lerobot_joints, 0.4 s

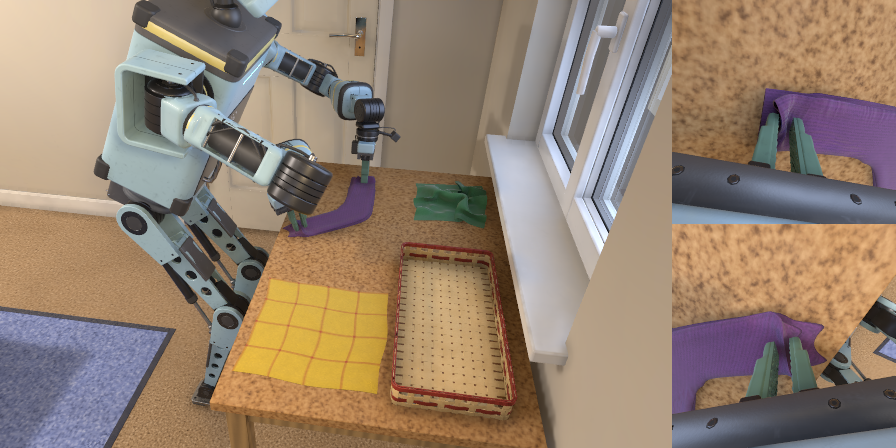R joints 105 28 -121 137 -136 71 -6, 290 -87 772, 17 13 -98, -80 -56 -21, 14. L joints 68 47 -60 112 64 -83 56, 435 195 771, 1 -20 -98, 1 -98 20, 14. Torso joints 415. Base. Camera 538 -1200 1561, -11 82 -57, 99 15 2
{"right_j1.pos": 105.3, "right_j2.pos": 28.2, "right_j3.pos": -120.7, "right_j4.pos": 136.6, "right_j5.pos": -135.9, "right_j6.pos": 71.4, "right_j7.pos": -5.6, "right_grip.pos": 13, "left_j1.pos": 67.7, "left_j2.pos": 46.6, "left_j3.pos": -60.4, "left_j4.pos": 111.5, "left_j5.pos": 64.3, "left_j6.pos": -83.3, "left_j7.pos": 56.2, "left_grip.pos": 13, "t1.pos": 415.2, "forward.pos": 0.0, "left.pos": 0.0, "turn_left.pos": 0.0}

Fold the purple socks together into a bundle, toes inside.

{"right_j1.pos": 112.0, "right_j2.pos": 26.5, "right_j3.pos": -116.4, "right_j4.pos": 136.8, "right_j5.pos": -115.3, "right_j6.pos": 73.2, "right_j7.pos": -10.2, "right_grip.pos": 42, "left_j1.pos": 74.3, "left_j2.pos": 51.2, "left_j3.pos": -59.1, "left_j4.pos": 116.9, "left_j5.pos": 67.0, "left_j6.pos": -96.1, "left_j7.pos": 58.6, "left_grip.pos": 38, "t1.pos": 415.7, "forward.pos": -0.1, "left.pos": -0.1, "turn_left.pos": 0.0}
